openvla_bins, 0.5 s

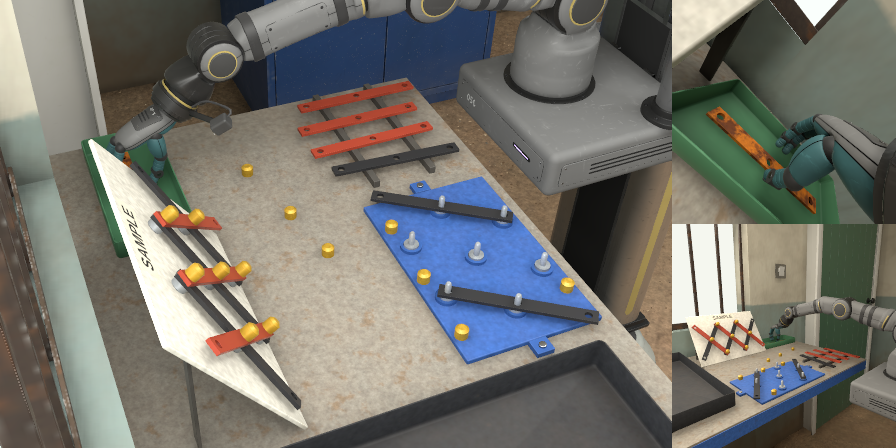R -280 -60 1274, -15 78 61, -91 13 -39, 32, tips 13 17 105, 20 62 106, 6 62 105. Base. Camera 830, 2 -75 -66

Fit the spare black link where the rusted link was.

189 110 129 137 79 81 102 128 128 128 128 128 128 128 128 128 128 128 128
